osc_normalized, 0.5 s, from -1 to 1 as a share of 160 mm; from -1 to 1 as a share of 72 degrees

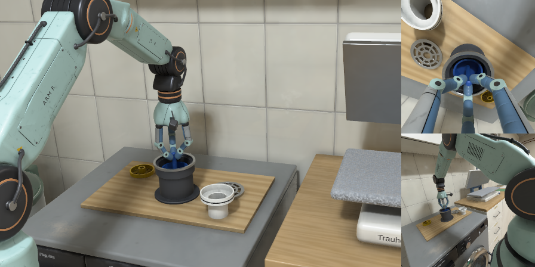R 594 -25 130, 0 2 -100, 0 100 2, 6, tips 0 -11 146, 10 6 146, -10 5 146. Base. Camera -528 -621 681, 85 39 -37, 39 -92 -7

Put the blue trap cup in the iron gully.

[-0.001, 0.000, -0.180, 0.000, 0.000, 0.000, 1.00, 0.000, 0.000, 0.000, 0.000, 0.000, 0.000, 0.000, 0.000, 0.000, 0.000, 0.000, 0.000]
